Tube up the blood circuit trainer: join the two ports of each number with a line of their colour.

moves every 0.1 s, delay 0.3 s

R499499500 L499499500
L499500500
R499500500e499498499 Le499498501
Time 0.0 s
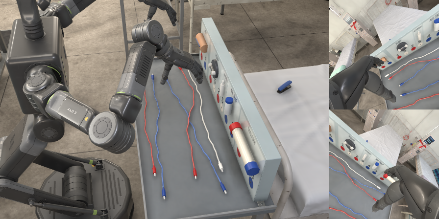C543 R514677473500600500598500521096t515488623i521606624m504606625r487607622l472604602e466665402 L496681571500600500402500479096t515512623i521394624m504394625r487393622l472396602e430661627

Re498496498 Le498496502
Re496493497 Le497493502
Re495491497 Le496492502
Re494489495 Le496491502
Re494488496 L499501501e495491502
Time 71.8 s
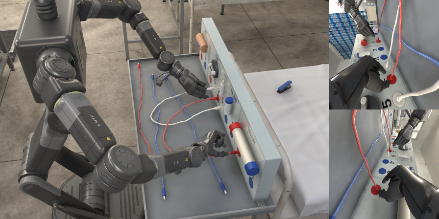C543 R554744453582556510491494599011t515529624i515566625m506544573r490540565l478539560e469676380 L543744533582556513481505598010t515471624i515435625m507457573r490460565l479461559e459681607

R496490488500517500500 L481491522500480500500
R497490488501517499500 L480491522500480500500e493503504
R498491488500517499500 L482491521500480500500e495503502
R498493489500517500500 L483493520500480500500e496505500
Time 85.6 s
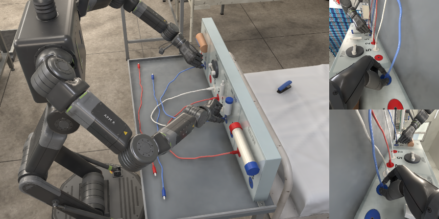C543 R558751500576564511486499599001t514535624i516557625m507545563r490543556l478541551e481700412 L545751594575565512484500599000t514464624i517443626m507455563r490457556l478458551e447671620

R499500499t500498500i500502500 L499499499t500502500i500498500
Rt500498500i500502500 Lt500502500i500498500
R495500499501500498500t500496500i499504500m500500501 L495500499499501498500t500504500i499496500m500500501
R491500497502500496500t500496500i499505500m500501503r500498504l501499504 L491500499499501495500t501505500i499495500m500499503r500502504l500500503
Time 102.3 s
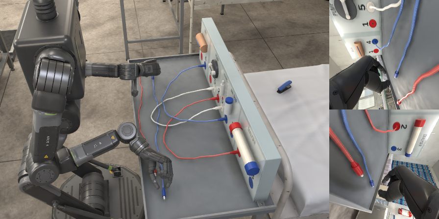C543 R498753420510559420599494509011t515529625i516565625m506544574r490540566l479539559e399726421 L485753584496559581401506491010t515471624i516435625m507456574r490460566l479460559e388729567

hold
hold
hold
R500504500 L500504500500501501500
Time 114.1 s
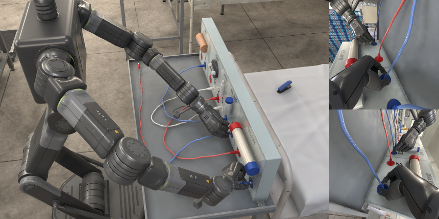C543 R569752421576564509489499599005t514533624i517558626m507545563r490543556l478541551e477672385 L561752480574566512484500599003t514466624i517440626m506455563r489457556l478458551e473697555

R489499498503498495500t500498500i498503500r500498507 L489500499498502493500i499497500m500503506r500502507l501502505
R489499498503498495500m500500504 L488499498498502492500m500501506l500501503
R490500498503499495500t500501500r500500504l500500502 L489500498498501493500m500499504r500500504
R493500498503499496500m500500502r500500502l500500502 L492500500499500495500i499501500m500499504r500500502l500500502
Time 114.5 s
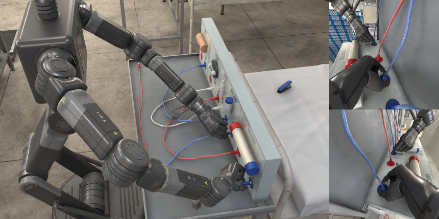C543 R568752421578562510489498599011t515528624i516564626m507544565r490542558l478540553e475673383 L559752480576564512484501599009t515470625i516436625m506455566r490458558l478459553e471700556

R496499499m500500502r500500502 L496499501499500497500r500500502
R498499500l500500502 Lm500500502
Rm499500502 Lm500500502r500500502l501500502
Rm499500502r500499501 L499499500
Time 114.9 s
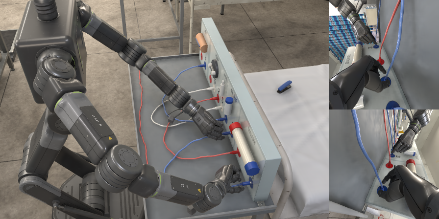C543 R564752420581556514486495599011t515528624i515565626m507544569r490541564l478539557e471676381 L556752479582557509486505599010t515471624i516435625m506456572r490459564l478460556e465707557

Rm500500502 Lm500500501
Rt501505500i501493500m500500503 L498499500t500495500i500504500l501501501
R498499501m500500502 Lr500501500
Rt500505500i501493500 Lt500495500i500504500
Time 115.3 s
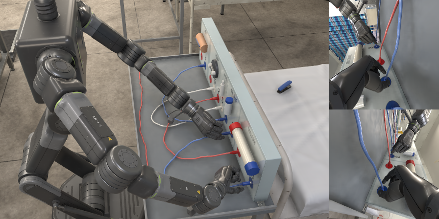C543 R564752420582556515486494599011t515529624i515565626m506544572r490540566l478539559e471676381 L556752479582556508486506599010t515471624i515435625m506457574r490459566l478460559e464708558

Rt500505500i501493500 Lt500495500i501504500
R500498501t500504500i501493500 Lt500495500i501504500
Rt500505500i501494499 Lt500495500i501504500
Rt500501500 Lt500495500i500504500
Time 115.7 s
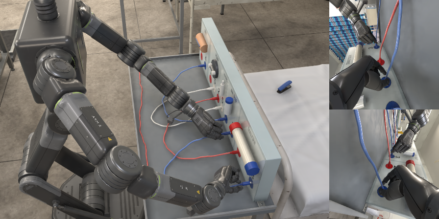C543 R564752420582556515486494599002t515534624i516558626m506544574r490540566l478539559e471676381 L555752479582556508486506599003t515466625i515439625m506457574r490460566l479461560e464708557

Rt500507498i501490497m500500499r500500499 Lt500500499i500504500
Rt501513495i502484494m500500497r500500497l501500498 Lt500494498i500505499
Rt501516494i503481493 L500499501t501488496i502510496m500500497r500500497l500499498
R501498501m500500497r500500497l501501497 L502498502t501482494i502514494l501500497
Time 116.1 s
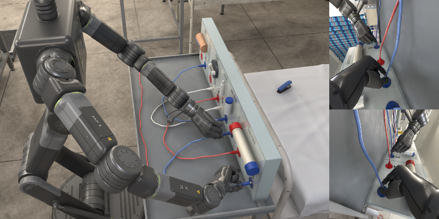C543 R564752420582556515486494599000t515536625i517555627m506544574r490540566l478539559e471676381 L555752479582556508486506599000t515462625i516443626m506457574r490460566l479461560e464708557

R505497501m500500497r500500497 L506497502m500500497r500500497
R507496501m500500497l501500498 L507496503m500500497r500500497l501500497
Rm500500497r500500497l500500498 Li503515495m500500497r500500497
R507497502m500500497l500500498 L507499505m500500497r500500497l500500498
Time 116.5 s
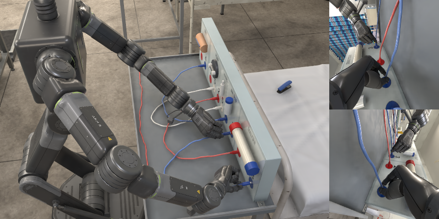C543 R564752420581556515486494599000t515535625i517552626m506544571r490540562l479540556e471676381 L556752479582556508486506599000t515461624i516444625m506456572r490460564l479461557e464708557

R509498503 L510500505m500500497r500500497l500500498
R512497503m500500497r500501497l500501498 L513500505
R514497503 L514500506m500500497r500499497l500499498
R517496504 L515500506
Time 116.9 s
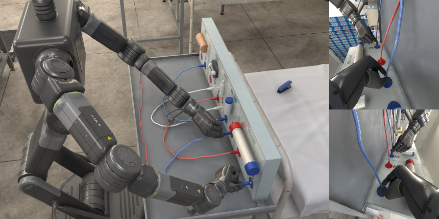C543 R564752420581556515486494599000t516535625i517552626m506544567r490540559l479540554e471676382 L556751479582556508487506599000t516461625i517444626m506456568r490460561l479461555e465707557

R518497504m500501498r499501499l500501498 L516499506m500500497l500499498
R517497502 L517499507
Lm500499498r500499499l500499499
Rr500502499
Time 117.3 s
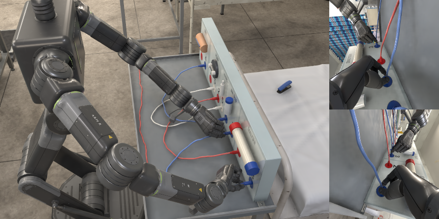C543 R566752420581557515486494599000t516535625i517552626m506544564r490541557l478541552e473677383 L558751479582556508487506599000t517461625i518444626m506456565r490460558l479460552e467705557

hold
R513497501 Lr500498499l500499500
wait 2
Re498507502
Re495512501
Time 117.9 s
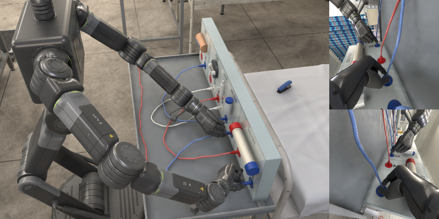C543 R567752421581557515485494599000t518535625i517552626m506545563r490543556l478542551e474677385 L559751480582556507487506599000t518462625i518444626m506455563r490458556l478458551e468704556

Re494513501 Lt498485495i500512495
Re495512502 Lt498489497i500508497m500500501r499500501
Re496512503 Lm500500502l501501501
Re496512504 L513500506501499499500t498490497i501507498r500501502
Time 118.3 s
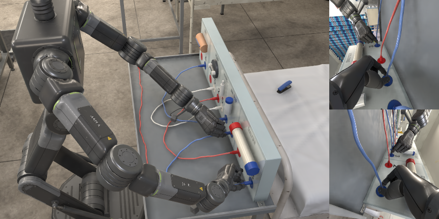C543 R567752421581557515485494599000t518535625i517552626m506545563r490543556l478542551e473679384 L559751480582556507487506599000t518462625i518444626m506455563r490457556l478458551e468704556

R509497500t498514495i502488495m500500501r500500501l500499501 L509501506t497493497i500505498m500501503r500501502l500500501
R504497500t498505498i500499498m500499505r500499502l500499503e492505496 L504500505t497500499i499498500m500502504r500501504l500501502
R501498501t497496500i498510500m500499509r500498505l500499505 L501500505t496507500i498493500m500503506r500501504l501502506
R498497502t497493500i498512499m500501507r500498508l501498505 L499499505t497509500i498492500m500500507r500503504l500501504
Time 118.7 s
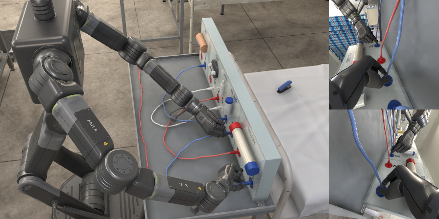C543 R567751421581557515485494599000t518535625i517552626m506545563r490543556l478542551e470683384 L559751480582556508487506599000t519462625i517444626m506455565r490458558l478459552e468704556

R495495502t497493500i498512500m500500504l501499503 L496497504t497510500i498492500r500502504
R491494501t498495500m500500502r500499505l500500502 L492495502t499505500i499495500m500499503l500500502
R486489500t499498500i499502500r500500502l500500502 L486490500t500501500l501501503
R482484499t500501500m500500502r500500502 L481484499i500501500r500499502
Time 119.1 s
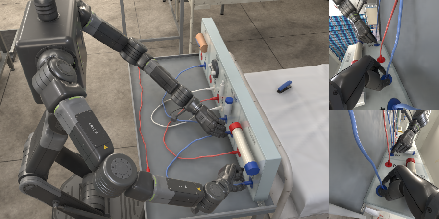C543 R567751421581556515486494599008t516531624i516561625m506545571r490541562l478540556e467684382 L559751481582556509486505599006t515469625i515437626m507457572r490460562l478460557e467705558

R478483500500503500500t500501500i500499500r500500501 L477484506500497500500
R475485503500506500500m500500501l501500501 L474485517500494500500
R473487508500509500500 L469488532500490500500e476516527
R471489512500512500500 L467489543500487500500
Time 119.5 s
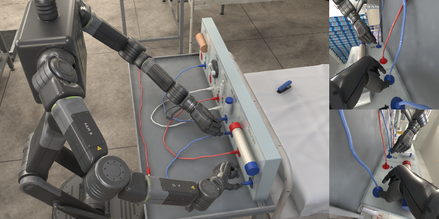C543 R562747420582556514486494599012t515528624i515566625m506544573r490540566l478540558e463681378 L553747481583556509486505599010t515471624i515434626m507457574r490460565l479461559e465707561

R470491514500515500500l500500501 L465491550499484500500
R469492514500516500500 L465492553499483500500
R470492514500516500500 L465492553500483500500
R470491513500516500500 L465492553500483500500
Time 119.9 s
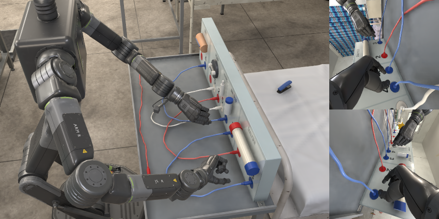C543 R551743423583556503501494600011t515529624i515565625m506544574r490540566l479540559e453676370 L541742494580556520472505596010t515471624i515435625m507457574r490460566l479461560e456713572

R470492513500516500500 L465492553500482500500
R471492512500516500500 L466494553500482500500e465503523
R472495512500517500500 L466496552500482501500
R474497512500518500500 L468498551500481501500
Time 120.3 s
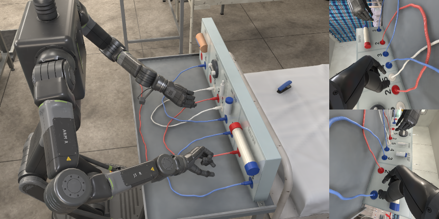C543 R539740427581556485522494597011t515529624i515565625m506544574r490540566l479540559e440681368 L527739515574557537451506587010t515471624i515435625m507457574r490460566l479461560e440719583

R475500513500519500500 L469500549500480501500
R475501513500519500500 L471502548501480500500
R475502512500519500500 L471503548501480500500
R476503512500519501500 L471504547500480500500
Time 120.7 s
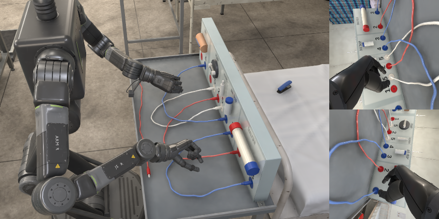C543 R527738431575557467544494589011t515529624i515565625m506544574r490540566l479540560e429692371 L513738536562557554431506572010t515471624i515435625m507457574r490460566l479461560e425719592

R477503513500520501500 L471504547500479501500e474495512
R477503513500520501500 L472504548500479501500
R477503512500519500500 L473503549500479501500
R477503511500519500500 L472504548500480501500
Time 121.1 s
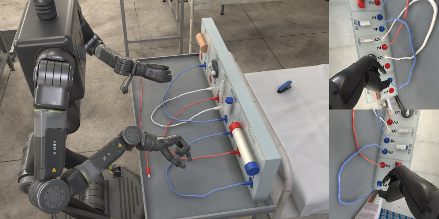C543 R517739435564558448566494575011t515529624i515565625m506544574r490540566l479540560e419707382 L500739555545558568414507551010t515471624i515435625m507457574r490460566l479461560e412719597

R476503512500519501500 L472504548500480500500
R477504511500519501500e487520542 L473505546500481500500e479487514
R479507510500517501500 L474507544500482501500e482486514
R482511509500514500500 L477511541500484501500e483485513
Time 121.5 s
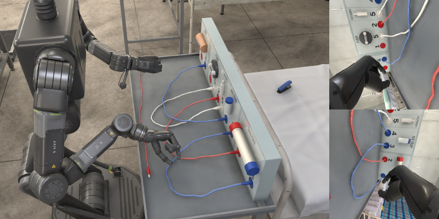C543 R507740439547558434584493554011t515529624i515565625m506544574r490540566l479540560e411720399 L488740575524558578403506525010t515471624i515435625m507457574r490460566l479461560e402715602

R483515508500512500500 L479515537500487501500e483485512
R484518507500510500500 L480518534501490500500
R485519506500509501500 L481518530501491500500
R486518505500508501500 L482517529500491500500
